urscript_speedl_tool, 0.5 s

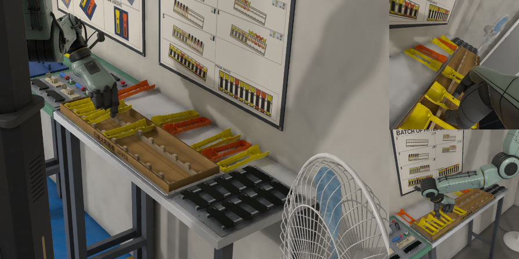R -235 831 1717, 11 99 9, 61 1 -79, 16, tips 20 32 148, 20 80 149, 8 54 76, -14 51 68. Base. Camera 870, 1 46 89, 100 -2 0

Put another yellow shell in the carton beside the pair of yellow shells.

speedl(in_tool([0.000, -0.001, 0.022, 0.00, 0.00, 0.00]), a=5)
rq_move(250)
set_thumb([-0.001, -0.019, 0.005])
set_index([-0.003, 0.021, 0.007])
set_middle([0.000, 0.000, 0.000])
set_ring([0.000, 0.000, 0.000])
set_base([0.000, 0.000, 0.000])
